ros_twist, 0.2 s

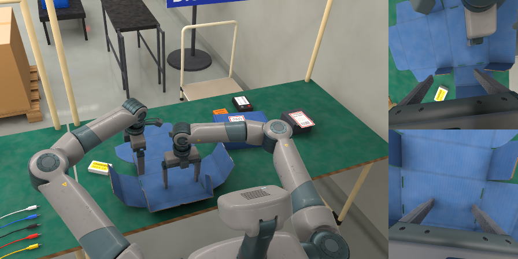R 597 40 15, 0 0 -100, 7 -100 0, 119. L 657 205 127, 13 1 -99, -99 -7 -13, 128. Base. Camera -318 268 1077, 74 -22 -64, -25 -97 4

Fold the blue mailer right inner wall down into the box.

right_twist: {linear: {x: 0.000, y: 0.000, z: 0.000}, angular: {x: 0.00, y: 0.00, z: 0.00}}
right_gripper: {position: 0.120}
left_twist: {linear: {x: 0.124, y: 0.009, z: -0.112}, angular: {x: -0.01, y: 0.06, z: 0.00}}
left_gripper: {position: 0.128}
cmd_vel: {linear: {x: 0.000, y: 0.000}, angular: {z: 0.00}}
